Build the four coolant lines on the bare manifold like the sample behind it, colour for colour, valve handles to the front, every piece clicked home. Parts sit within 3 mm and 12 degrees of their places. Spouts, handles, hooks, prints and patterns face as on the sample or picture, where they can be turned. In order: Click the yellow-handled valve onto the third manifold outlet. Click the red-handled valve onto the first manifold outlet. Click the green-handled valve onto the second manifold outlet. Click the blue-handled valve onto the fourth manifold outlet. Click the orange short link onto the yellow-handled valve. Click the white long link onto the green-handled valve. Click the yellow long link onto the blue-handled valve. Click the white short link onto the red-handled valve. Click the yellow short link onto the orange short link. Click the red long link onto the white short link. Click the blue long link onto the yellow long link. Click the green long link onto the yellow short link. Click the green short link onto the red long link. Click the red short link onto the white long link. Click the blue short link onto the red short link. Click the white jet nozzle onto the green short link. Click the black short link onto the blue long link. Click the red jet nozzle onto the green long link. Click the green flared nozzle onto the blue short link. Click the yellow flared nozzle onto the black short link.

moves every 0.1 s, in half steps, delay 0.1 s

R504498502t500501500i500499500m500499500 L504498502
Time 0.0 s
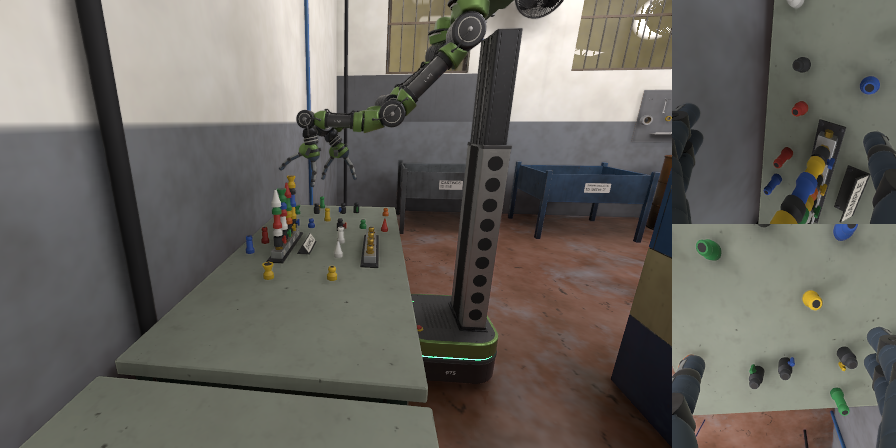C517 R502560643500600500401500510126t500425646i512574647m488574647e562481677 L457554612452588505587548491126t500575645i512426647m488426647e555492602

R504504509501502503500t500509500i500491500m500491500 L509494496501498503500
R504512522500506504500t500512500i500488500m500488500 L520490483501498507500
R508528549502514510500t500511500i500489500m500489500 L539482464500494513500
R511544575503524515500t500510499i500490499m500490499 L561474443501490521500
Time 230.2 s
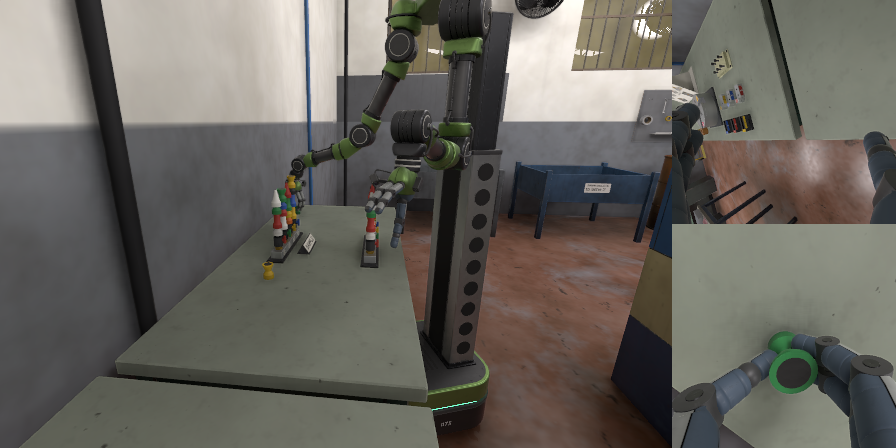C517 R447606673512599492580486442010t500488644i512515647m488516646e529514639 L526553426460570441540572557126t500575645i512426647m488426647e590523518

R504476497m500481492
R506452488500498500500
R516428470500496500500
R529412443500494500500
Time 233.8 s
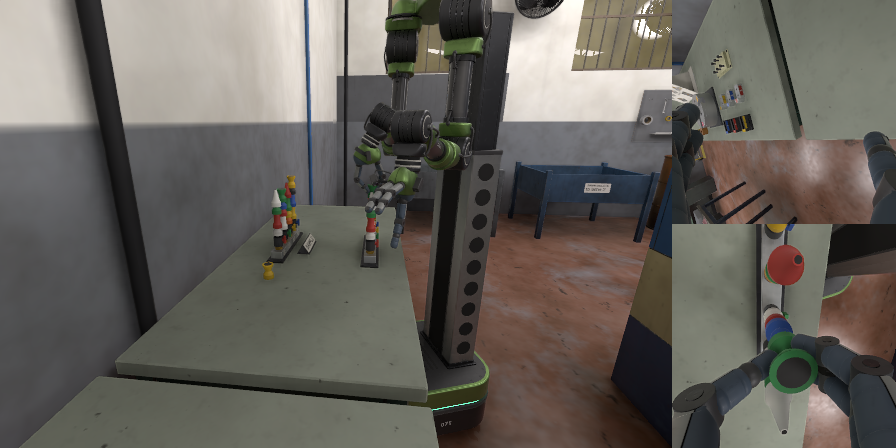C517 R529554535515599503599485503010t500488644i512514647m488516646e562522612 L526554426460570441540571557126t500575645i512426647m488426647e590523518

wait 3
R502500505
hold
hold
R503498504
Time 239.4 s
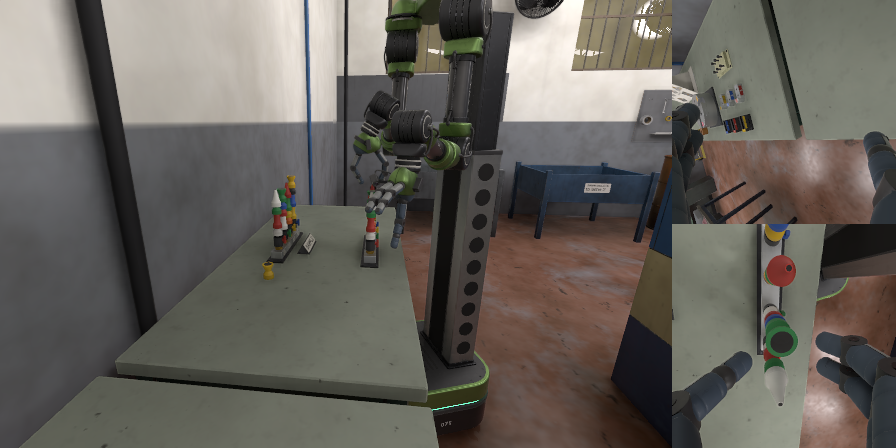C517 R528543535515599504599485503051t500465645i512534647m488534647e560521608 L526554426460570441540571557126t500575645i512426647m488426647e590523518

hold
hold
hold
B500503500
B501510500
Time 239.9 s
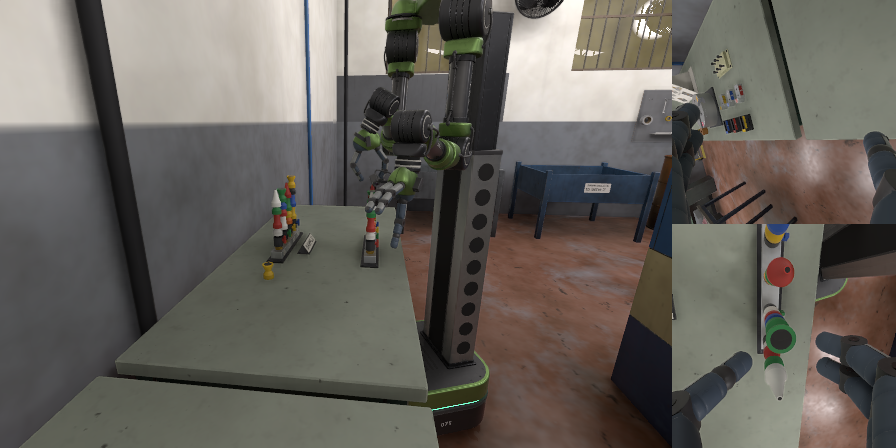C517 R528543535515599504599485503051t500465645i512534647m488534647e560521608 L526554426460570441540571557126t500575645i512426647m488426647e590523518

B502518500
B503526500
B504533500
B504539500
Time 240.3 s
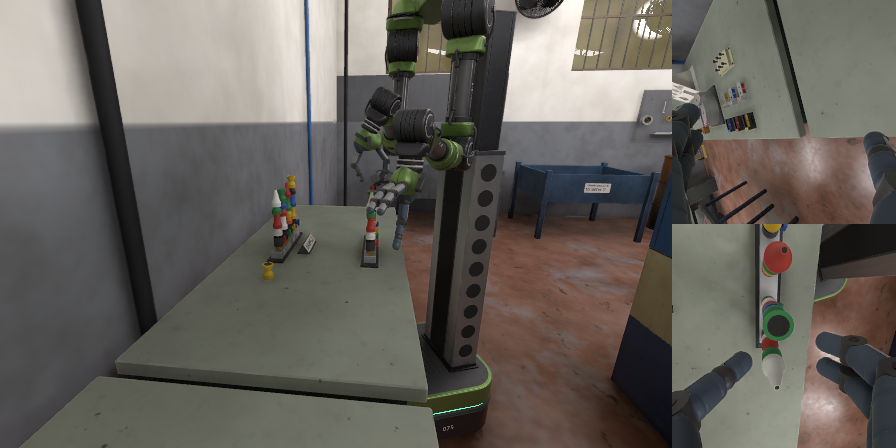C517 R529543530515599504599485503051t500465645i512534647m488534647e561521602 L527553421460570441540572557126t500575645i512426647m488426647e590523511

B505544500
B505549500
B506554500
B506558500
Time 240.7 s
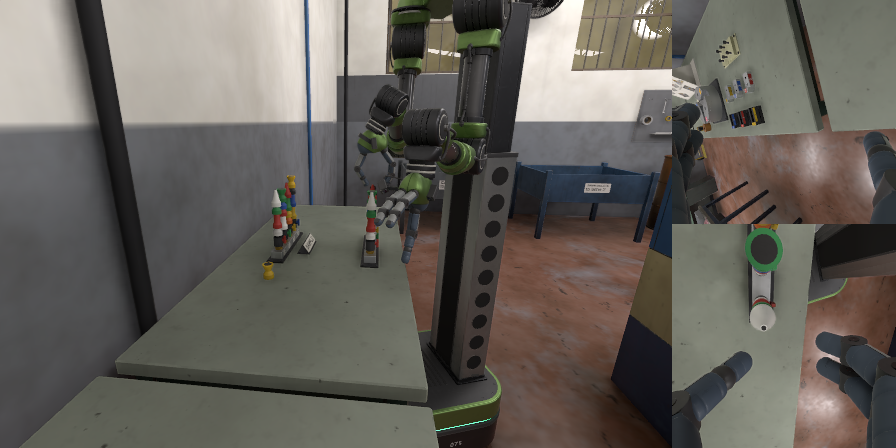C517 R531543508515599504599485503051t500465645i512534647m488534647e564521577 L529553399460570441540572557126t500575645i512426647m488426647e593523487

B507561500
B507563499
B507564499
B507564500
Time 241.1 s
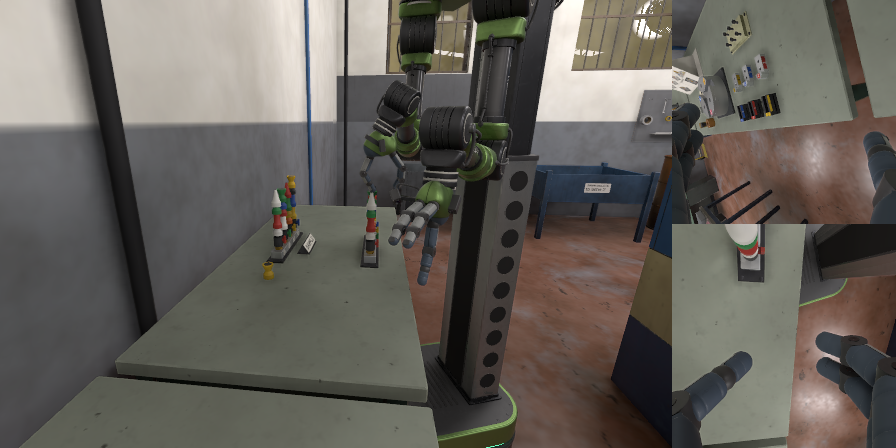C517 R534543481515599504599485503051t500465645i512534647m488534647e567521551 L532554372459570441540571557126t500575645i512426647m488426647e596523460

R503498504 B507564500
B507563500
B506560500
B506556500
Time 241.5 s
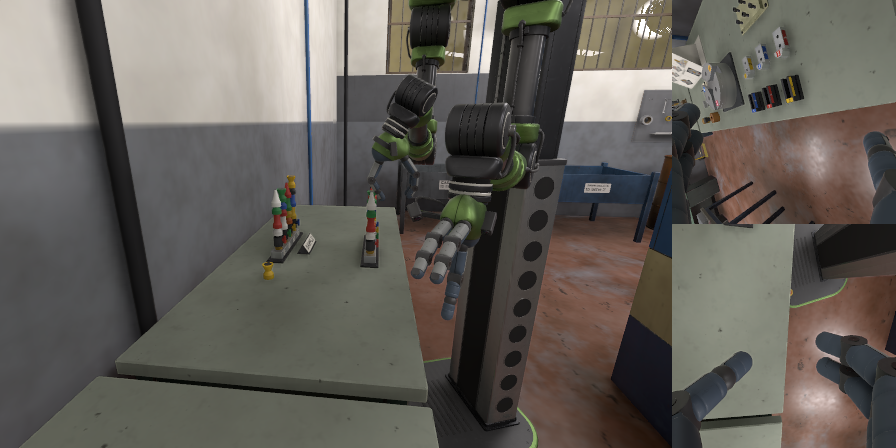C517 R537543457515599505599485503051t500465645i512534647m488534647e569521531 L534554348459570441540571557126t500575645i512426647m488426647e598523440

B506552500
B506548500
B505543500
B504536500
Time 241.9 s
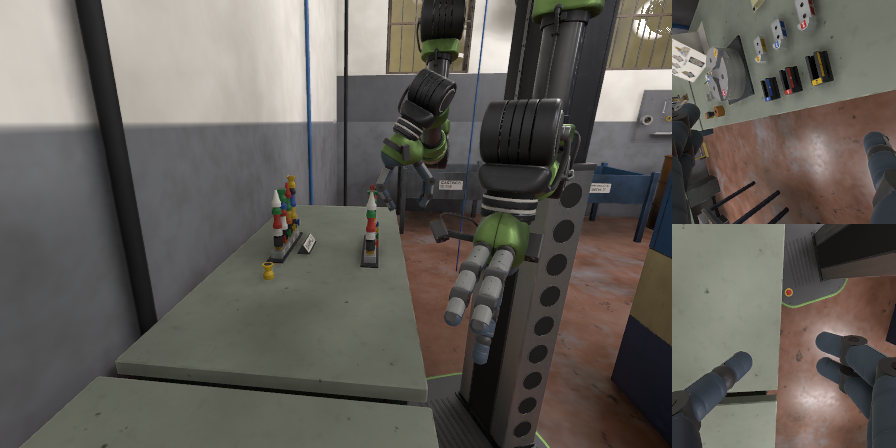C517 R539543435515599505599485503051t500465645i512534647m488534647e571521508 L537554326459570441540571557126t500575645i512426647m488426647e600523418

B503529500
B502523500
B501516500
B501508500
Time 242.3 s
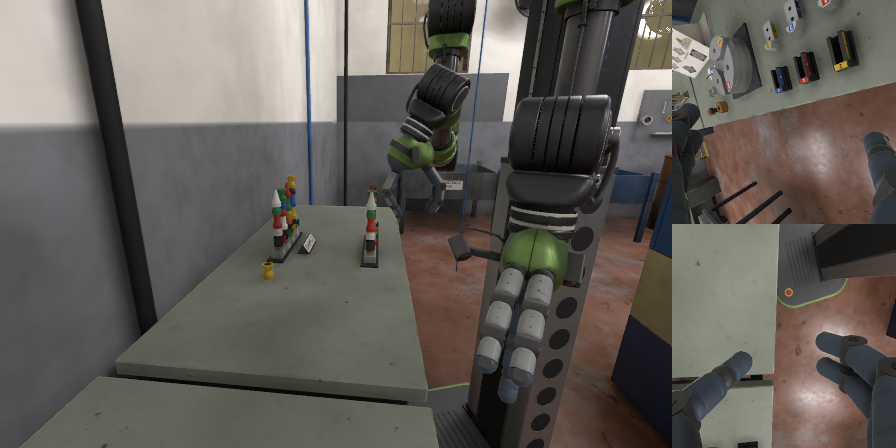C517 R541543421515599505599485503051t500465645i512534647m488534647e573521495 L538554312459570441540571557126t500575645i512426647m488426647e602523405

hold
hold
hold
hold
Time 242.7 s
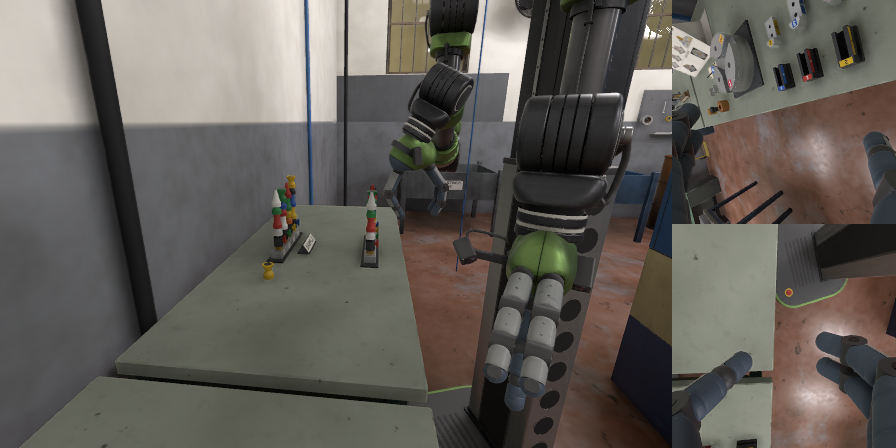C517 R541543420515599504599485503051t500465645i512534647m488534647e573521493 L538553311459570441540571557126t500575645i512426647m488426647e602523403

hold
hold
hold
hold
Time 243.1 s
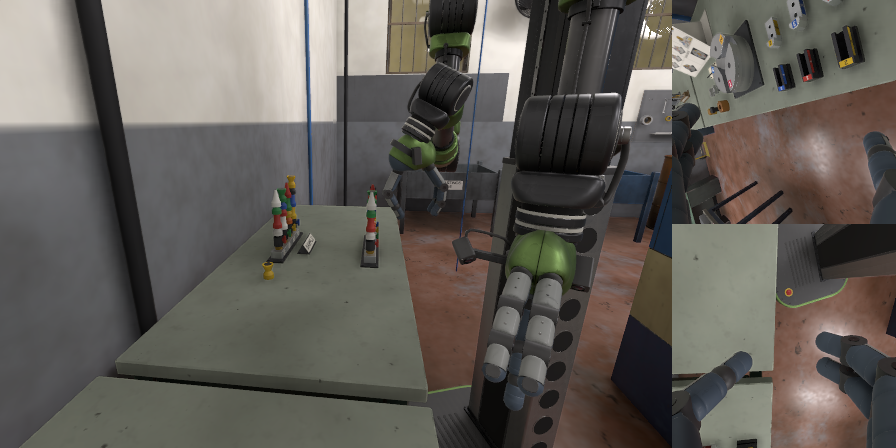C517 R541543420515599505599485503051t500465645i512534647m488534647e573521493 L538554311459570441540571557126t500575645i512426647m488426647e602523402

hold
R489504512
R476512521500502500500
R451526538500504500500
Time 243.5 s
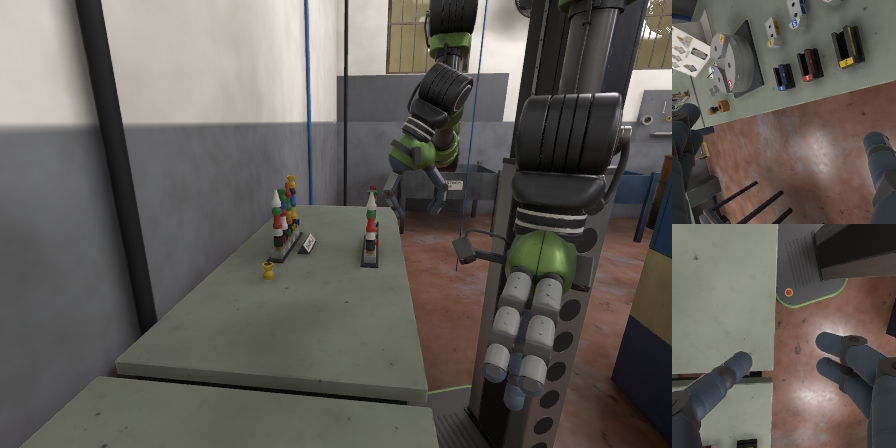C517 R540543420515599504599485503051t500465645i512534647m488534647e573521493 L538553311459570441540572557126t500575645i512426647m488426647e602523402

R430536554497506501500
R408546570497508501500
R395552581497510501500
R388556587499510502500
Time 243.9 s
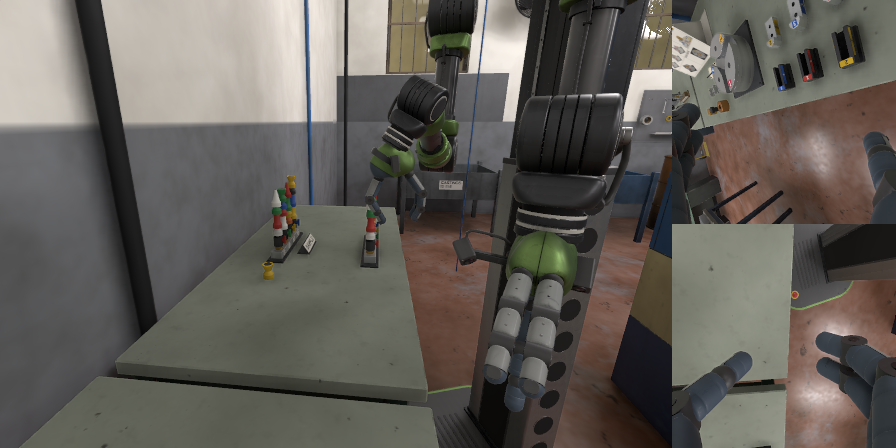C517 R530548427516599503599484500051t500465645i512534647m488534647e573522498 L538554311459570441540571557126t500575645i512426647m488426647e602523402

R388558587499510502500
R386558586499510502500
R386558586499510502500
R386558586499510502500
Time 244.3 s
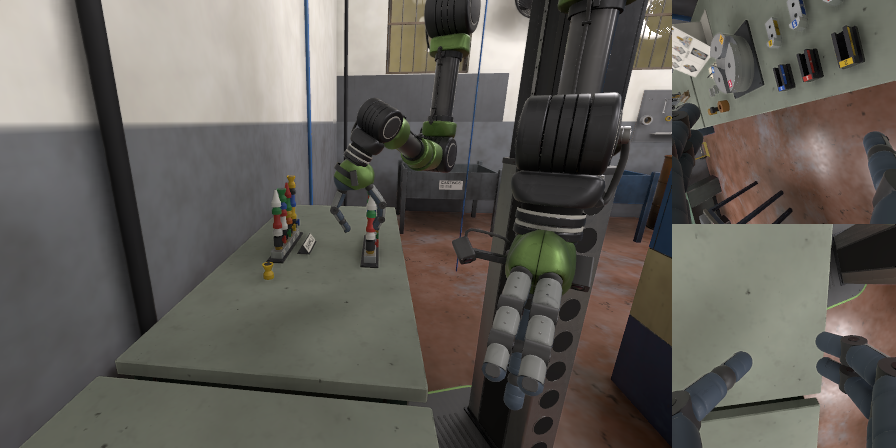C517 R511557441516599502599484494051t500465645i512534647m488534647e572522503 L538554311459570441540571557126t500575645i512426647m488426647e602523402

R386558586498510504500
R386558587498510504500
R386558587498510504500
R384558586499508502500
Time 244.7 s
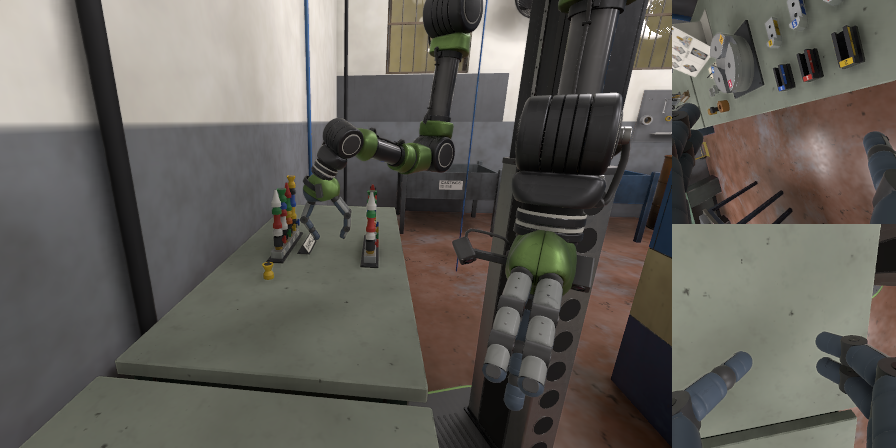C517 R492567454516599500598484489051t500465645i512534647m488534647e569522503 L538554311459570441540571557126t500575645i512426647m488426647e602523402

R385556585499508502500
R383556584499508502500
R385554585499510502500
R384556586498510504500
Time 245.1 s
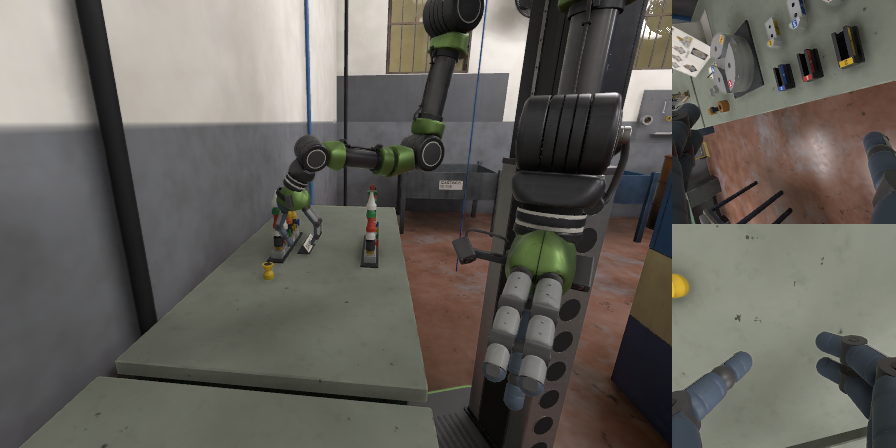C517 R473577468516599498597484484051t500465645i512534647m488534647e560520502 L538554311459570441540571557126t500575645i512426647m488426647e602523402

R386556586500510504500
R397558578
R413560565501506503500
R439556545499504502500
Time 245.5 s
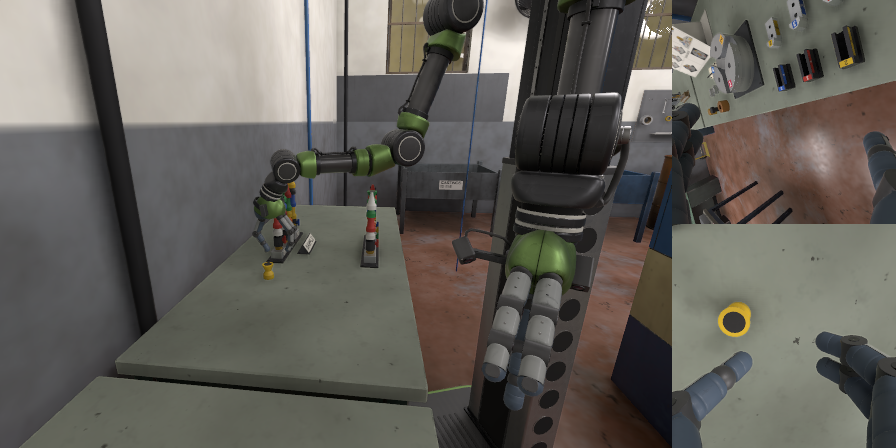C517 R454587481515599497597484479051t500465645i512534647m488534647e546516501 L538553311459570441540571557126t500575645i512426647m488426647e602523402

R465546525
R486528511
hold
hold
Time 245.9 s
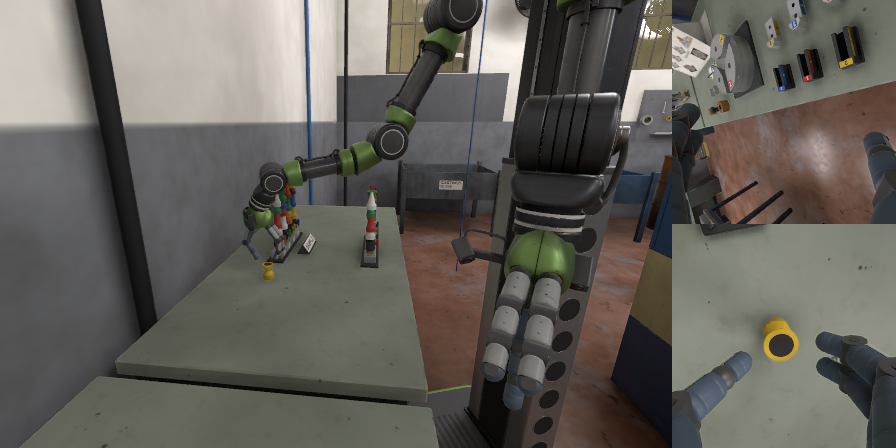C517 R446595487515599496596484478051t500465645i512534647m488534647e536512501 L538553311459570441540571557126t500575645i512426647m488426647e602523402

hold
hold
hold
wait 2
R501498498
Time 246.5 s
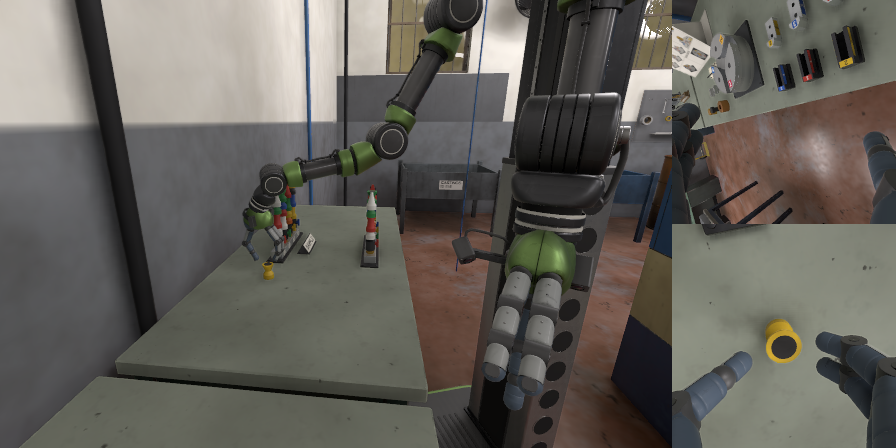C517 R446596487515599496596485477051t500465645i512534647m488534647e536512501 L538554311459570441540571557126t500575645i512426647m488426647e602523402

hold
hold
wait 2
R502524501t500505500i500495500m500495500
R504546502502500501500
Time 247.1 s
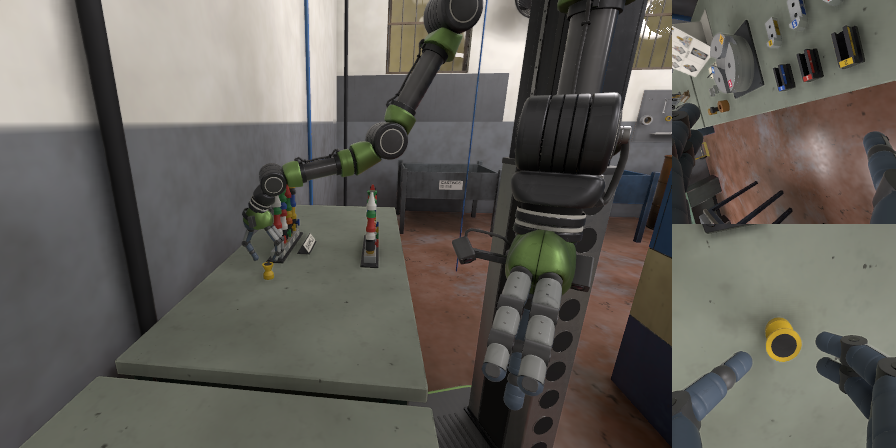C517 R446596487515599496596485477051t500465645i512534647m488534647e536512501 L538553311459570441540572557126t500575645i512426647m488426647e602523402

R504560502t500505500i500495500m500495500
R504554502t500505500i500494500m500494500
R502536501t500505500i500494500m500494500
Rt500505500i500494500m500494500
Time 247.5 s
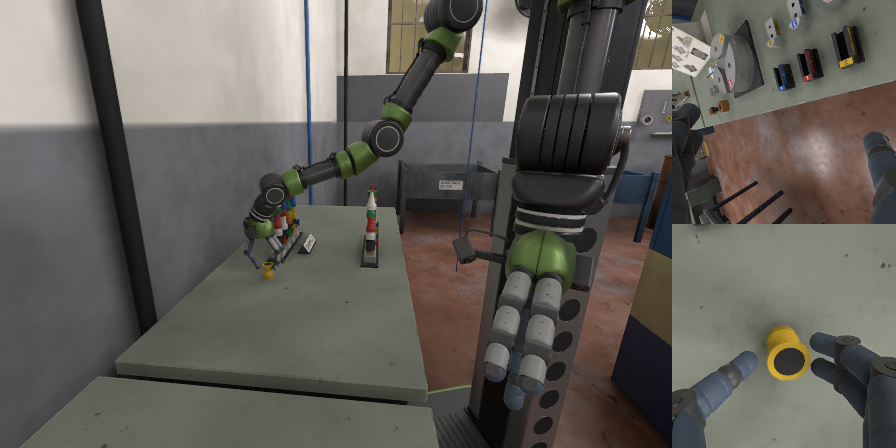C517 R446604487515599497596485477040t500471645i512528647m488528647e532510500 L538553311459570441540572557126t500575645i512426647m488426647e602523402

R502504501t500505500i500494500m500494500
Rt500505500i500494500m500494500
Rt500505500i500494500m500494500
Rt500505500i500494500m500494500
